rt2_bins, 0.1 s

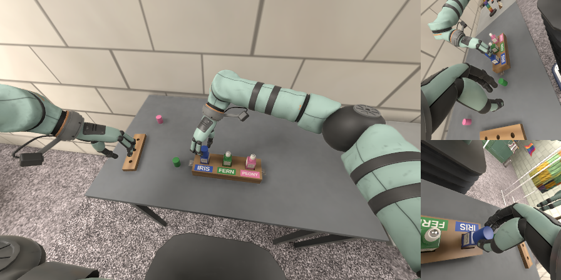R 417 79 109, 0 1 -100, -79 62 1, 26, tips 13 20 105, 20 59 105, 5 58 105. L 328 291 174, 0 0 -100, -48 87 0, 23, tips 12 -22 104, 20 -57 105, 5 -57 105. Base. Head 8 45. Camera 132 14 524, 61 10 -78, 14 -99 -1

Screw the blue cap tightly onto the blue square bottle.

0 128 128 128 128 127 128 190 128 131 127 128 128 128 128 128 128 128 128 128 128 128 128 180 128 128 128 128 128 128 128 128 128 128 128 128 128 128
